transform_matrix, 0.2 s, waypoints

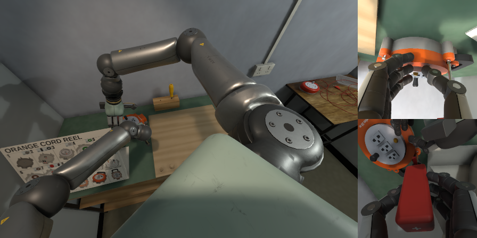R 615 -120 1006, 16 23 -96, -86 51 -3, 36, tips 0 -28 145, 23 24 145, 0 26 145, -23 18 145. L 595 -183 873, 68 -7 -73, 10 100 -1, 13, tips 0 16 145, 23 -15 147, 0 -15 147, -23 -15 147. Base. Head -46 52. Camera 103 -54 1539, 43 -44 -78, -72 -70 0
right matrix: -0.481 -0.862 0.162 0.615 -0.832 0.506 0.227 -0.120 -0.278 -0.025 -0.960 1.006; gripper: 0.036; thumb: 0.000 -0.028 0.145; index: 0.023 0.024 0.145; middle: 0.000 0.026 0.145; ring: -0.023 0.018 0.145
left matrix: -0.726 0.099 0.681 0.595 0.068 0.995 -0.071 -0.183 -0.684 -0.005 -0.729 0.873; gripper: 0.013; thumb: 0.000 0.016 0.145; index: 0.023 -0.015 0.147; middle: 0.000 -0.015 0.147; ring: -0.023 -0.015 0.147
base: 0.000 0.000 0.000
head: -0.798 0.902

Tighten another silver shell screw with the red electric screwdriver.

right matrix: -0.499 -0.852 0.159 0.615 -0.823 0.523 0.222 -0.122 -0.273 -0.020 -0.962 0.998; gripper: 0.021; thumb: 0.000 0.005 0.131; index: 0.023 0.003 0.138; middle: 0.000 0.006 0.140; ring: -0.023 0.009 0.142
left matrix: -0.738 0.100 0.667 0.595 0.063 0.995 -0.079 -0.183 -0.672 -0.016 -0.741 0.860; gripper: 0.019; thumb: 0.000 0.022 0.147
